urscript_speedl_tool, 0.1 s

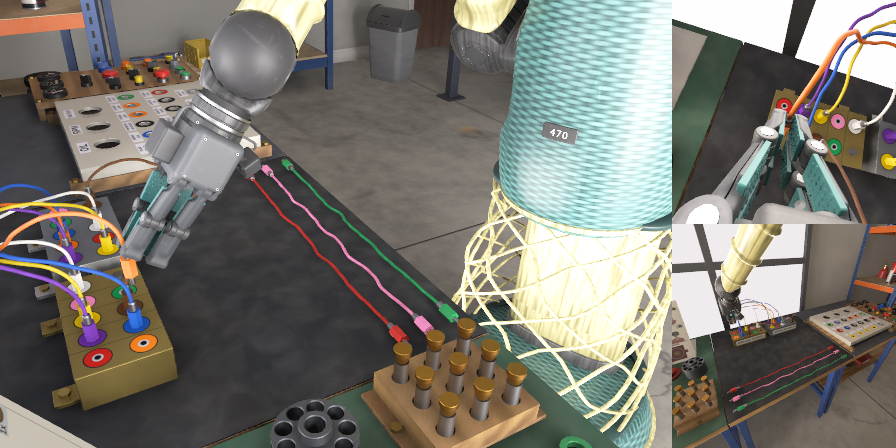R -204 347 543, -52 81 -28, -47 0 88, 8. Base. Camera 531, 0 51 86, 100 0 0

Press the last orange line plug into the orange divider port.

speedl(in_tool([-0.095, 0.001, 0.128, 0.00, 0.00, 0.00]), a=5)
rq_move(254)
set_base([0.000, 0.000, 0.00])
